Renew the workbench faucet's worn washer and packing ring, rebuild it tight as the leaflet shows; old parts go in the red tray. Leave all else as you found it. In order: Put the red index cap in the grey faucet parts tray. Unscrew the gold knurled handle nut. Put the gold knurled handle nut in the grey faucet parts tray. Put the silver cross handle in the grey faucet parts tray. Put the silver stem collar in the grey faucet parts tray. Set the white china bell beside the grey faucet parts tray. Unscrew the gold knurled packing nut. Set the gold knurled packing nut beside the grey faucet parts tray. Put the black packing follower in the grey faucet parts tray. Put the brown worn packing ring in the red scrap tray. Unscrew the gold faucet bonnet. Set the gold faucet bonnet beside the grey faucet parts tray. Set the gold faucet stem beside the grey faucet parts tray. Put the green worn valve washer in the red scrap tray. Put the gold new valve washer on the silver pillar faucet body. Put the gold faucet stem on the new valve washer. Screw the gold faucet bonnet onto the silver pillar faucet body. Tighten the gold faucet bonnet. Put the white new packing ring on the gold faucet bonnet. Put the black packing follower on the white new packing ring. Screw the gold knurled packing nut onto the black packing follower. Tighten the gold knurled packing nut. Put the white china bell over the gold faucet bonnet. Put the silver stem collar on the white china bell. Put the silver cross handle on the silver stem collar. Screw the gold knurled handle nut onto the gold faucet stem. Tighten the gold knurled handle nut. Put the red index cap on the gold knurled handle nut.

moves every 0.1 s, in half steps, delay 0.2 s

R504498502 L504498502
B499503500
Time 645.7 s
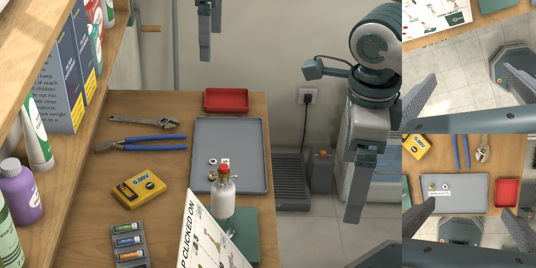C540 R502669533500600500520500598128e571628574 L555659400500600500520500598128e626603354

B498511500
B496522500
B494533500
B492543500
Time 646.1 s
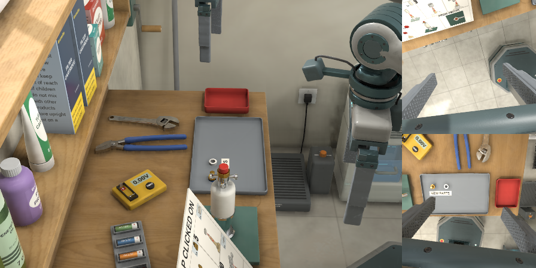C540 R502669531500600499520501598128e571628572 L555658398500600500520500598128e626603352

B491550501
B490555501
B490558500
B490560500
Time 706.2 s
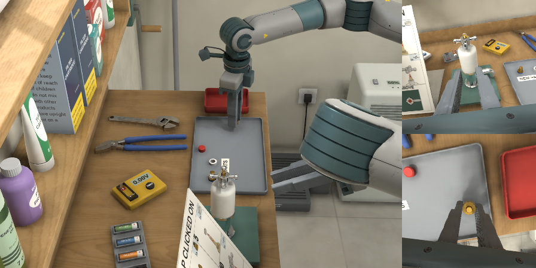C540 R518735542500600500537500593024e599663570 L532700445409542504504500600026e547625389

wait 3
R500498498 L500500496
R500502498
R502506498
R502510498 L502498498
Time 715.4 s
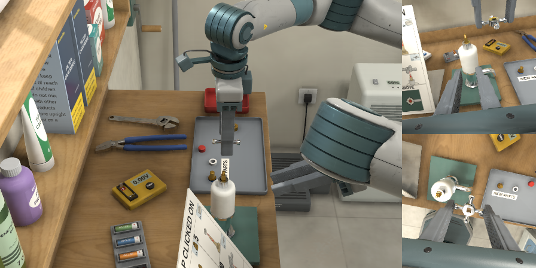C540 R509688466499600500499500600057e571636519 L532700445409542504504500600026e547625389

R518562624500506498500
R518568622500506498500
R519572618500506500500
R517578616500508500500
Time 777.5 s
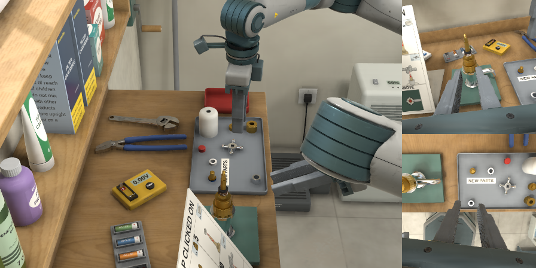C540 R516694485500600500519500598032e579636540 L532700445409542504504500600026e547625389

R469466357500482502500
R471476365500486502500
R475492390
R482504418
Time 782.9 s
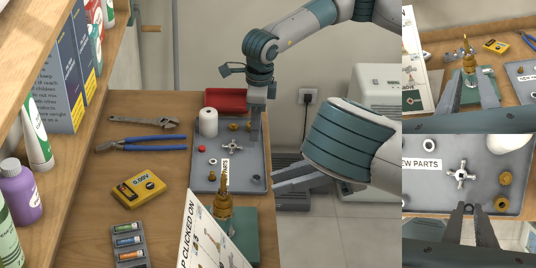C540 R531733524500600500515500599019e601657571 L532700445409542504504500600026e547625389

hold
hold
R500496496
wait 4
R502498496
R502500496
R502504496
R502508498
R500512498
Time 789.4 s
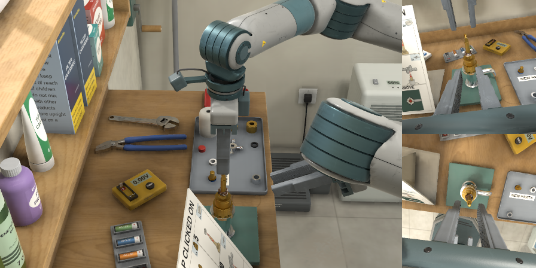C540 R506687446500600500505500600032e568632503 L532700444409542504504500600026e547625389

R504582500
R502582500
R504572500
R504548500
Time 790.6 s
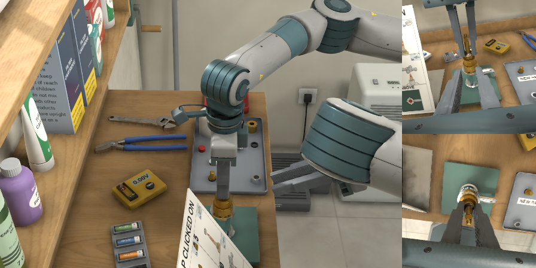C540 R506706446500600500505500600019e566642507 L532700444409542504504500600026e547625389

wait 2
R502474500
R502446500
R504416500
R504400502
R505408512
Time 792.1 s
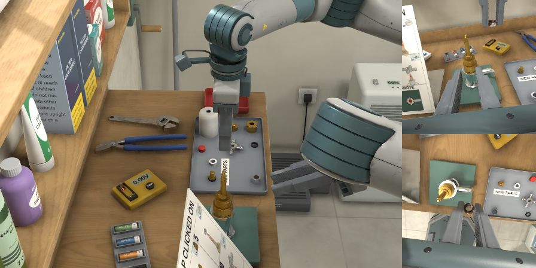C540 R508688465499600500508500600019e572633521 L532700445409542504504500600026e547625389

R517544640500514500500
R517546640500516500500
R517548638500516500500
R517550638502514500500
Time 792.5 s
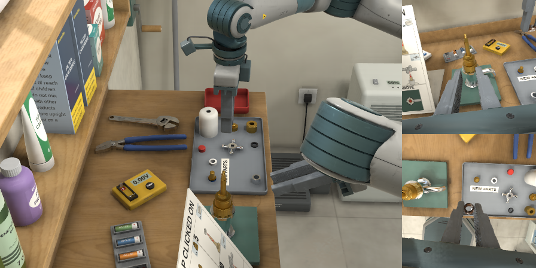C540 R510695488500600500516500599019e578637539 L532700445409542504504500600026e547625389

R515550638502514500500
R515552636502514498500e545532566
R515554636502514500500e543532562
R515554634502516500500e546532558
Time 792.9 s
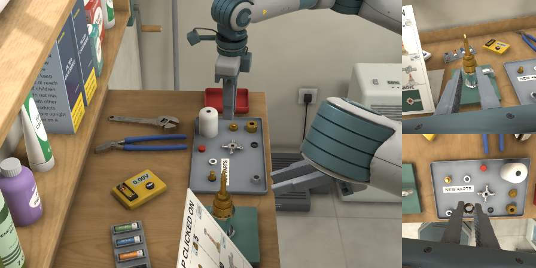C540 R513703510500600500524500597019e586642553 L532700445409542504504500600026e547625389

R517556634500516500500e542534554
R515556634500516500500
R515556634500514500500
R515558632502514500500
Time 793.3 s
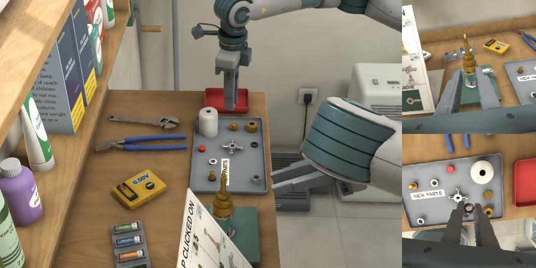C540 R515712532500600500532500595019e594647563 L532700445409542504504500600026e547625389

R515560632502514500500
R514560628502512500500
R514560620502510502500
R512554597502508502500
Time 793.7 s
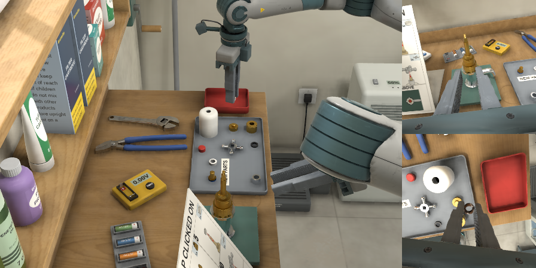C540 R517722553500600500540500592019e600653570 L532700445409542504504500600026e547624389

R510544571
R507526543
hold
hold
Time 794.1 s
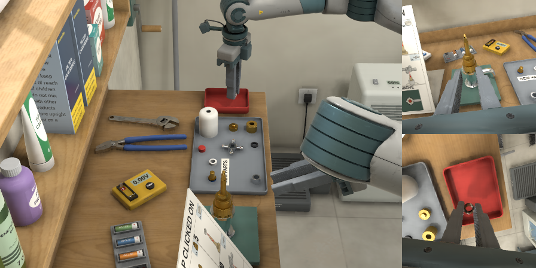C540 R518731570500600500544500590019e604658574 L532700445409542504504500600026e547625389

hold
hold
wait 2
R500496494
hold
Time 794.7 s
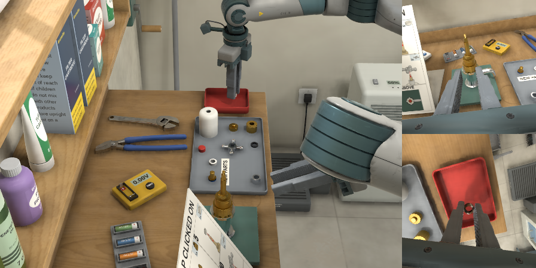C540 R519733573500600500544500590019e604659574 L532700445409542504504500600026e547625389

R500496494
hold
hold
hold
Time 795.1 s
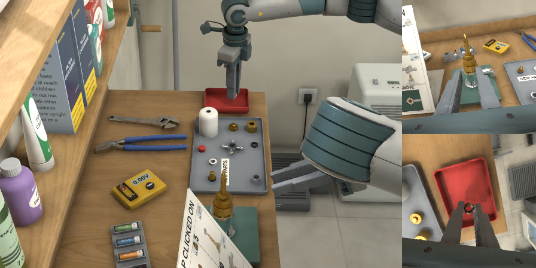C540 R519733572500600500544500590019e604659574 L532700445409542504504500600026e547625389

R502498498
R502500498
R502504498
R502508498
R502510496
R502510496
R502512496
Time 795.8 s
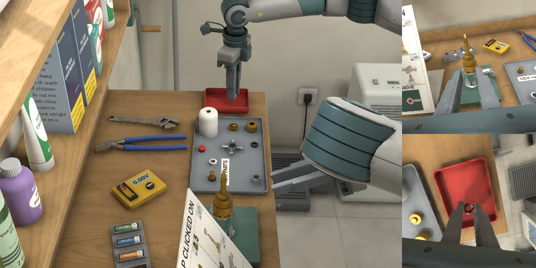C540 R519733572500600500544500590019e604659574 L532700445409542504504500600026e547625389

R502512498
R502512498
R502510498
R502510498
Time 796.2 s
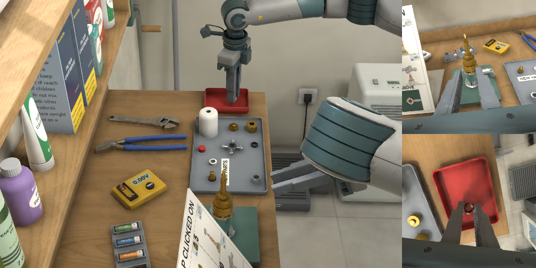C540 R519736572500600500544500590019e604660574 L532700445409542504504500600026e547625389

R502510498
R502512498
R502510496
R500508496
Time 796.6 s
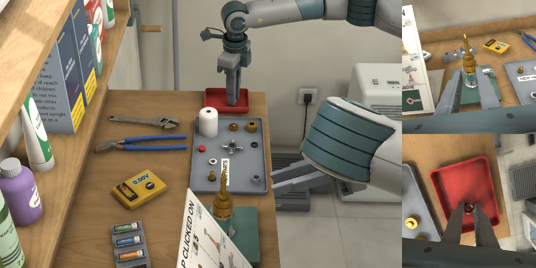C540 R519738572500600500544500590019e604662574 L532700445409542504504500600026e547625389

hold
R502500498
hold
hold
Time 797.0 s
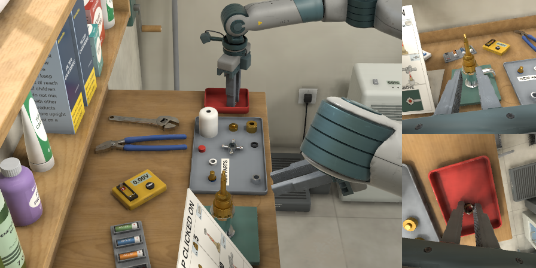C540 R519740572500600500544500590019e604662574 L532700445409542504504500600026e547625389

hold
R502496498500500500513
hold
hold
hold
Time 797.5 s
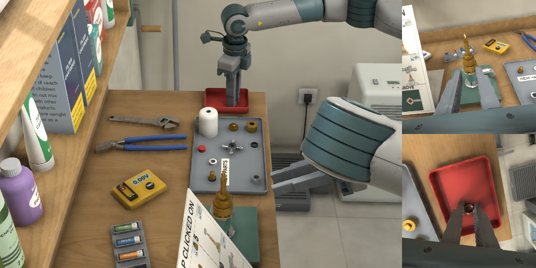C540 R519740572500600500544500590031e604663574 L532700445409542504504500600026e547625389

R500492496
R500472496
R500448494
R500426478
R499414458500504500500e493456491
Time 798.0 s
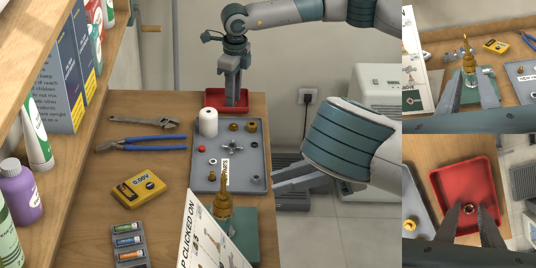C540 R519739572500600500544500590032e604662574 L532700445409542504504500600026e547625389

R496416429500528500500e485456485
R493420409500556500500e478456478
R494432399500586500500e472460474
R494438399500606500522
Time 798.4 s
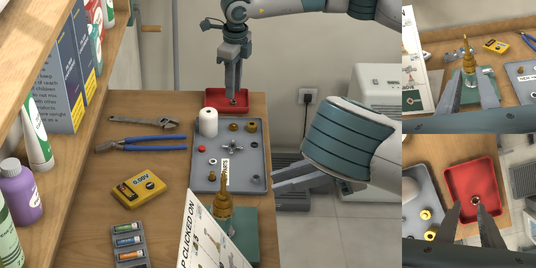C540 R518727567499600500548500588032e604656573 L532700445409542504504500600026e547624389

R494444399500618500500
R494448399498624500500
R494452397498626500500
R492452395498628500500
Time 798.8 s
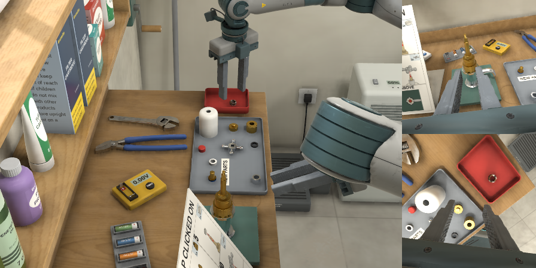C540 R516717552499600501585500553054e600649570 L532700445409542504504500600026e547625389

R493454393500630500500
R493456393500632500500e460456449
R493456391500632500500e462450445
R493456391500632500500e461452441
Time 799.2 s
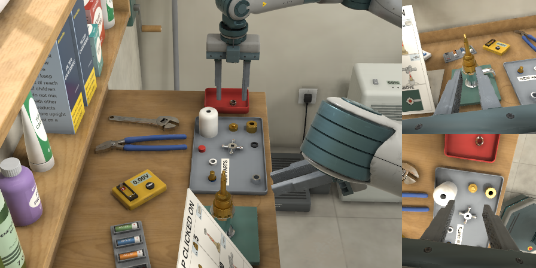C540 R515710536500600500599500485054e595645564 L532700445409542504504500600026e547625389

R493458391500632500500e465452439
R493460391500632500500e465440431
R491460389500634502500e466438425
R491460387500636502500e466442421
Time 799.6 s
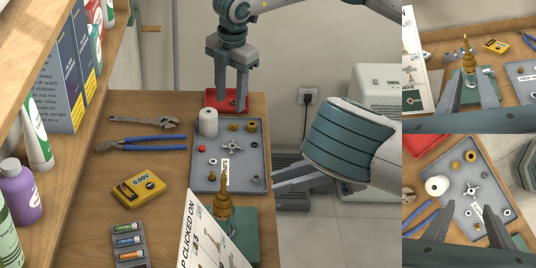C540 R513703519500600500564500423054e590636556 L532700445409542504504500600026e547625389

R491460385500638502500e465450417
R491462383500638500500e467456413
R491464383500640500500e467458409
R492464381500642500500e470458403
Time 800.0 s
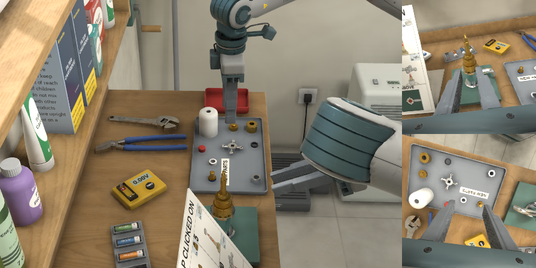C540 R512697501500600500496500400054e585626544 L532700445409542504504500600026e547625389

R492466379500644502500
R492466377500644502500
R492468377500646500500
R490468373500648500500e482460372
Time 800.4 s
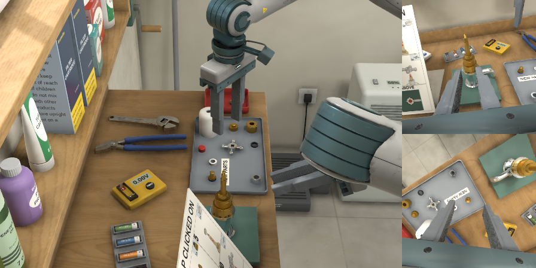C540 R510692482500600500427500432054e581619530 L532700445409542504504500600026e547625389

R490474373500636500500e484466368
R490478373500618502500
R493490389500584502500
R495502411500550502500
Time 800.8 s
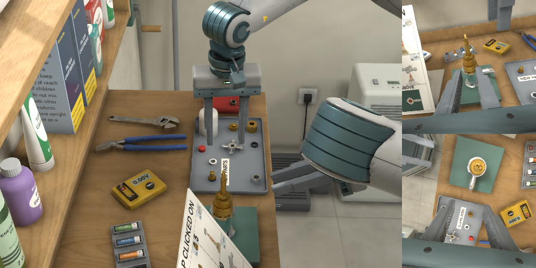C540 R508687463500600500400500504054e578612511 L532700445409542504504500600026e547625389

R497506444
R500506472500508500500
hold
hold
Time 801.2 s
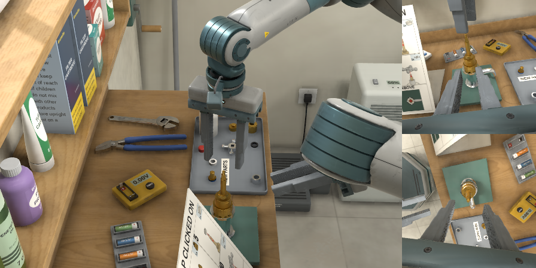C540 R506687447500600500408500540054e576611496 L532700444409542504504500600026e547625389

R502498498
hold
hold
R502518500
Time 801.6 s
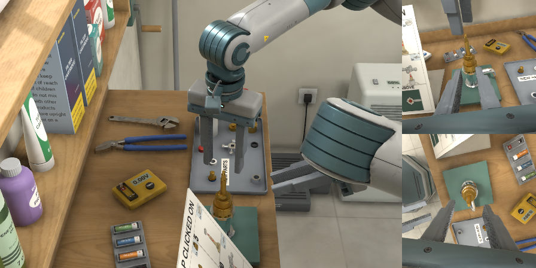C540 R506687446500600500409500541054e576611495 L532700444409542504504500600026e547625389

R504540502
R504572502
R502592502
R502608500
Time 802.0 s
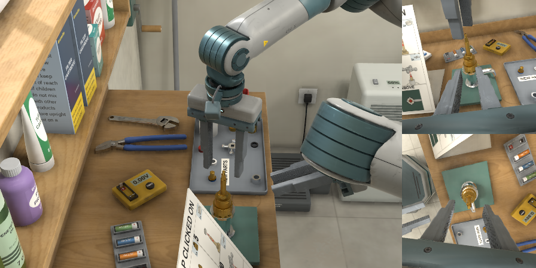C540 R506691446500600500409500541054e575612495 L532700444409542504504500600026e547625389

R502612500
R504598500
R504580500
R504552500
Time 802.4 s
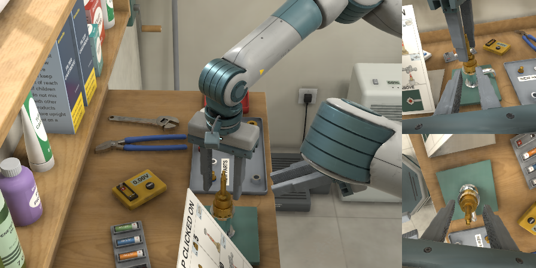C540 R506708446500600500409500541054e572619497 L532700444409542504504500600026e547625389

R504530500
hold
hold
hold
